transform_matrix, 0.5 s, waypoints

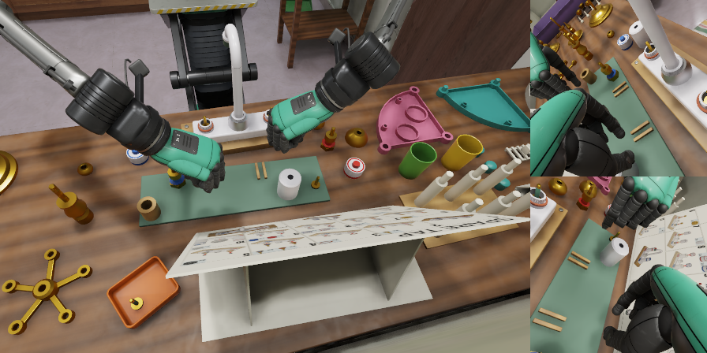R 581 -64 864, 1 -2 -100, 19 98 -2, 7, tips 15 31 124, 15 63 126, 6 43 74, -10 40 66, -21 40 59. L 531 103 868, 0 0 -100, 7 100 0, 8, tips 16 -31 125, 15 -63 126, 7 -43 74, -10 -40 66, -21 -39 59. Base. Camera 887 -40 1335, -52 15 -84, 22 98 5
right matrix: -0.982 0.191 0.008 0.581 0.191 0.981 -0.017 -0.064 -0.011 -0.015 -1.000 0.864; gripper: 0.007; thumb: 0.015 0.031 0.124; index: 0.015 0.063 0.126; middle: 0.006 0.043 0.074; ring: -0.010 0.040 0.066; little: -0.021 0.040 0.059
left matrix: -0.997 0.074 -0.004 0.531 0.074 0.997 -0.003 0.103 0.004 -0.003 -1.000 0.868; gripper: 0.008; thumb: 0.016 -0.031 0.125; index: 0.015 -0.063 0.126; middle: 0.007 -0.043 0.074; ring: -0.010 -0.040 0.066; little: -0.021 -0.039 0.059
base: 0.000 0.000 0.000

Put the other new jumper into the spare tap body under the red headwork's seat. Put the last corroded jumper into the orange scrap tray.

right matrix: -0.836 -0.549 0.003 0.494 -0.549 0.836 -0.006 0.036 0.001 -0.007 -1.000 0.868; index: 0.015 0.062 0.126; ring: -0.010 0.040 0.065; little: -0.021 0.039 0.060
left matrix: -0.935 -0.354 0.001 0.575 -0.354 0.935 -0.005 0.161 0.001 -0.006 -1.000 0.843; gripper: 0.007; thumb: 0.016 -0.030 0.125; index: 0.015 -0.062 0.126; ring: -0.010 -0.040 0.065
